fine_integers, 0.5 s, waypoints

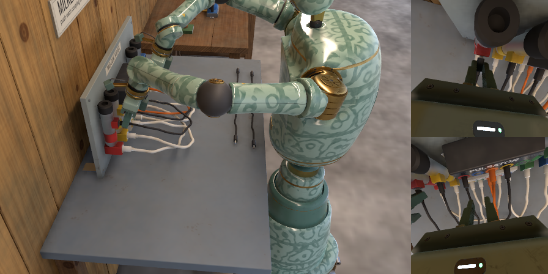R 585 -31 242, 36 -1 -93, -2 -100 1, 24. L 639 146 192, 35 -2 -94, -4 -100 1, 14. Base. Camera 339 1166 983, 3 -77 -64, -100 -5 1
58474,-3118,24240,30798,-297,5685,2378,63925,14557,19234,30780,-554,5518,1378,0,0,0

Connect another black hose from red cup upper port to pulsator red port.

58735,-3161,24089,30777,-254,5918,2378,65575,14610,19173,30734,-544,5938,0,42,4,-4
